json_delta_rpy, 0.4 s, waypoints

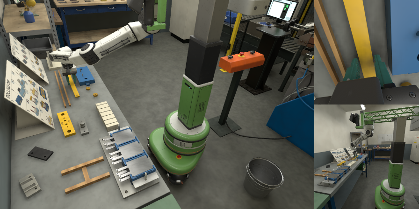R 749 -393 28, 0 0 -100, -100 0 0, 33. Base. Camera 868 1013 841, -41 -68 -61, -87 48 5

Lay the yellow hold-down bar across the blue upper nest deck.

{"arm": {"position": {"x": 0.0, "y": 0.4, "z": -11.9}, "rotation": {"roll": -0.2, "pitch": -0.2, "yaw": 0.1}}}
